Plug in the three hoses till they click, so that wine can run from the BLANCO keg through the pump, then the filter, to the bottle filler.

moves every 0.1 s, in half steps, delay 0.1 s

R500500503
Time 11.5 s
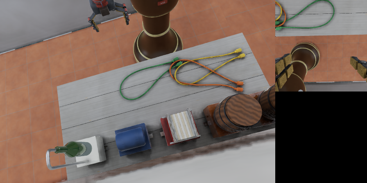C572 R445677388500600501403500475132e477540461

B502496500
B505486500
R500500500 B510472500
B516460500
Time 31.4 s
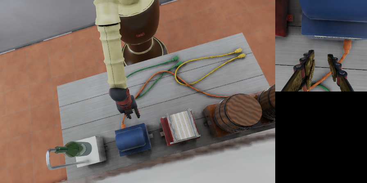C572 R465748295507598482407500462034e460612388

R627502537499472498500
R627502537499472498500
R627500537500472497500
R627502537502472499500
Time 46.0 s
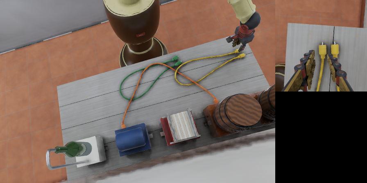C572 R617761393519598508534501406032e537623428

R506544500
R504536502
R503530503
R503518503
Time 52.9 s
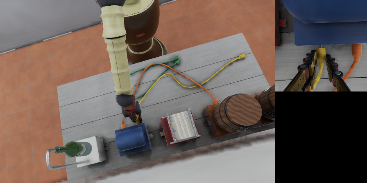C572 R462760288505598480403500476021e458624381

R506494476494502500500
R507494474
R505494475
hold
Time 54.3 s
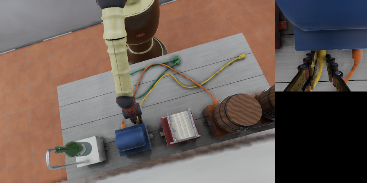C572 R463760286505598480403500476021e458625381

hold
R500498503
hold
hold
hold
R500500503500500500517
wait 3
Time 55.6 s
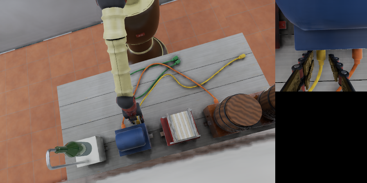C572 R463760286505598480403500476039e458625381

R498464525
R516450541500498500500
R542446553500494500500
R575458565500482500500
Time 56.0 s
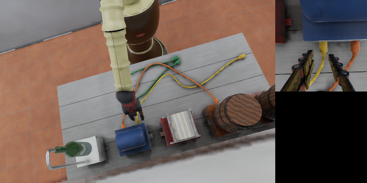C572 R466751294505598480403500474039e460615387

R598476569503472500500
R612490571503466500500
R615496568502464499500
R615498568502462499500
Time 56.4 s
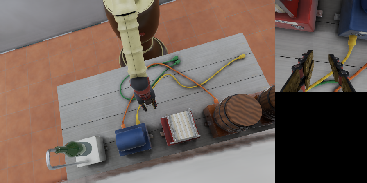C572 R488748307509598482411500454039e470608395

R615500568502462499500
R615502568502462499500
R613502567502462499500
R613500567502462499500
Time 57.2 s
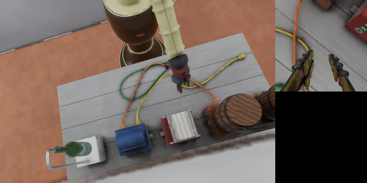C572 R535748334517598489448500415039e491605406

R613500567502462499500
R615500565502464496500
R613500567502464496500
R612500565502462499500
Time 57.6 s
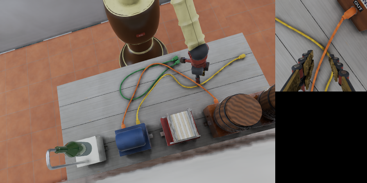C572 R559748347519598495471500404039e503606411

R612500565502462499500
R613500567500462497500
R612500568500462497500
R613500567500464497500
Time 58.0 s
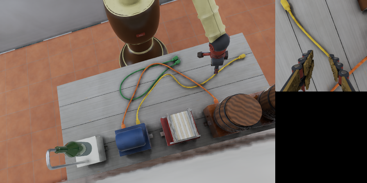C572 R583749361520598500498500400039e515610416

R611502566502464499500
R611508566502462499500
R609514565500462497500
R603522560500464497500
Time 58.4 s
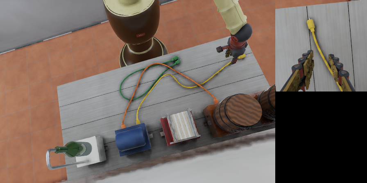C572 R606750374519598506525501403039e528618421

R588530552500468497500
R561536538500478497500
R534536521500488497500
R512520508
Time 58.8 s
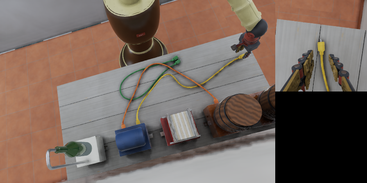C572 R620757382518598509541501409039e537628423

hold
R498498501
hold
hold
hold
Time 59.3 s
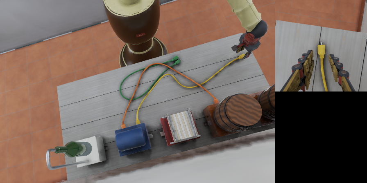C572 R621758382519598509541501409039e537628422

hold
R497498500
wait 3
R498518501
R503538503
R504548505
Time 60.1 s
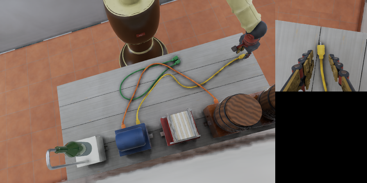C572 R621762382518598509541501409039e538631422

R505540503
R503532503
R501524504
R501514504
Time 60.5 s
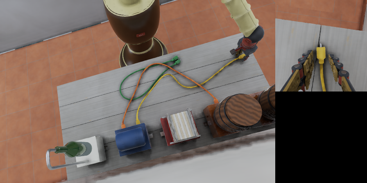C572 R622769382518598509541501409039e540637421

hold
hold
hold
R497498500499500498462
hold
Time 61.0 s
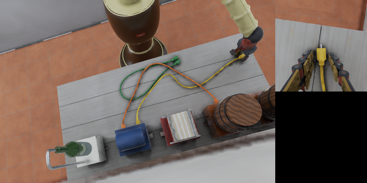C572 R623770383519598509541500409039e541637421

hold
hold
hold
hold
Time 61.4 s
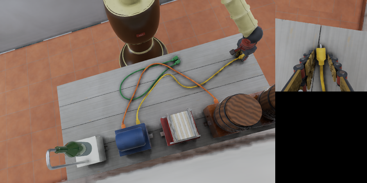C572 R623770383519598509541500409026e541637421

hold
hold
hold
hold
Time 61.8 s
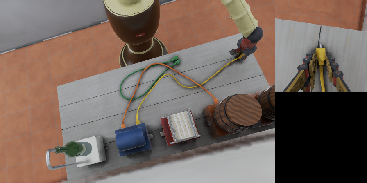C572 R623770383519598509541500409022e541637421

R498488501
R498468501500502500500
R489442496499510498500
R470422486500522500500
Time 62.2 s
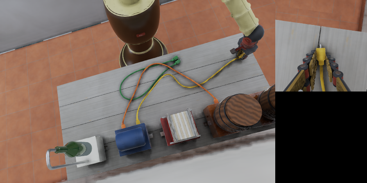C572 R622764382520598508538499408021e539632422

R441422471500534500500
R412442454503542500500
R390470444503548500500
R382488437501550502500
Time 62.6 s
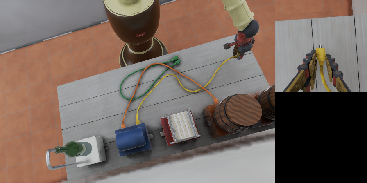C572 R606752374522597503511500401021e527617421

R381500436500550503500
R379504437500550503500
R379504437500550500500
R379504437500550500500
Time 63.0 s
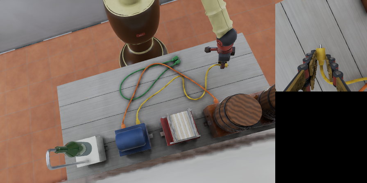C572 R582752361521598495475501403022e515611417

R381504436501550502500
R381504436500550503500
R379504437500550503500
R381504436498550501500
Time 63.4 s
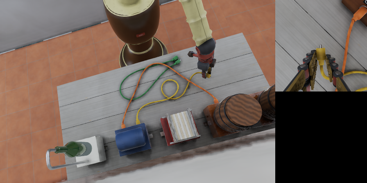C572 R557753348518598489443501418022e503607412

R382506432498550501500
R386510426500550503500
R394514417501550502500
R406516407498550501500
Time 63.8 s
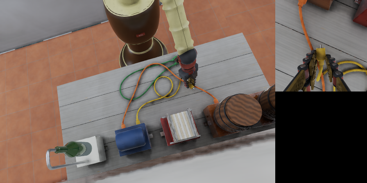C572 R534755332513598484418502443022e494608404

R426520403498548501500
R451524405498546501500
R475524417498536501500
R493518438498522501500
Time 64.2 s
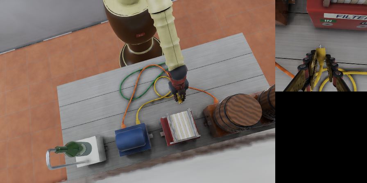C572 R523760313507598481404502472022e490617394

R502510462497510500500
R504504483497504500500
hold
hold
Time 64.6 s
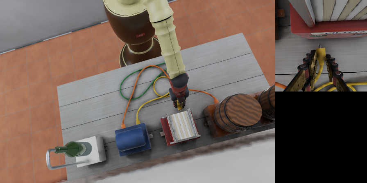C572 R523761308506598480403501477022e491620392

hold
hold
hold
hold
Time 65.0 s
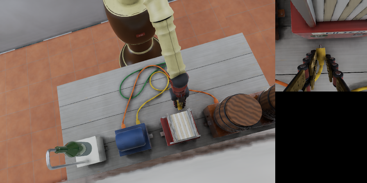C572 R523761308506598480403501476022e491620392

hold
R502496496500502503500
R505492488
R506492482
R504496483
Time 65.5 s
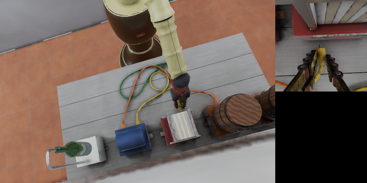C572 R524760306504598480403500477022e492621391

R501496483
R503496485
R503496485497502500500
R503496482494502500500
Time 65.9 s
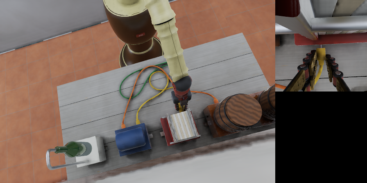C572 R525760303504598480403500477021e492623390

R505494478
R505494475
R505492475495500497500
hold
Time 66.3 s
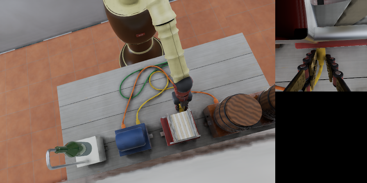C572 R526760302504598480402499478022e493624389

R501494489
R500496494497500500500
R498498501500500500500
R496498508
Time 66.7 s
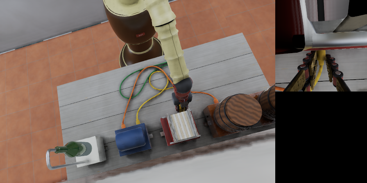C572 R526760302504598480403499478021e493624389

R496500508500500500500
hold
R496500508
hold
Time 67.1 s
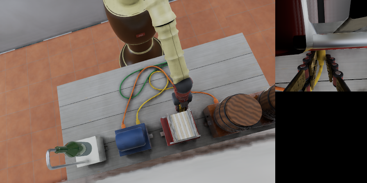C572 R526760302504598480403499478021e492624389

R497498503500500500500
hold
hold
hold
R498498501
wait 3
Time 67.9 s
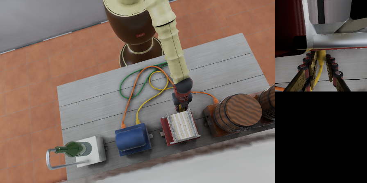C572 R526760302504598480403499478021e493624389

R498500501500500500510
hold
hold
hold
R497498503
